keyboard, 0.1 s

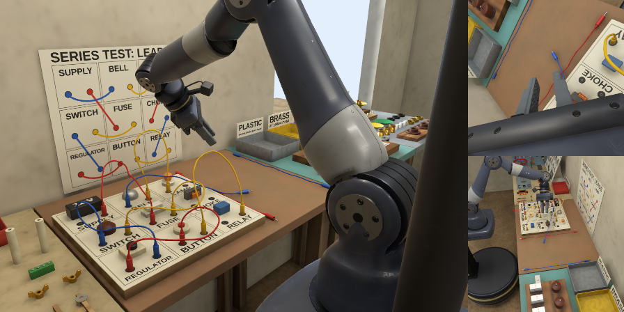R -61 273 891, 52 78 36, 13 34 -93, 24. Base. Camera 467, 0 34 94, 100 0 0

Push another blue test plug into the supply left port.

> d8 f22 w5 k5 q3 l2
